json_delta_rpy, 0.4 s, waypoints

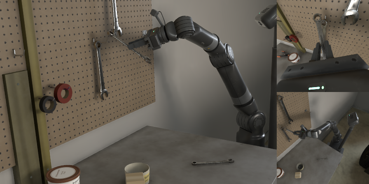R 451 571 482, 94 18 -29, 25 -94 23, 17. Camera -158 1784 619, 42 -87 -24, -90 -43 -5

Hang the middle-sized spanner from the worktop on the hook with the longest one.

{"arm": {"position": {"x": 57.4, "y": 0.5, "z": -61.7}, "rotation": {"roll": 0.0, "pitch": -26.3, "yaw": -4.0}, "grip": 0.00}}
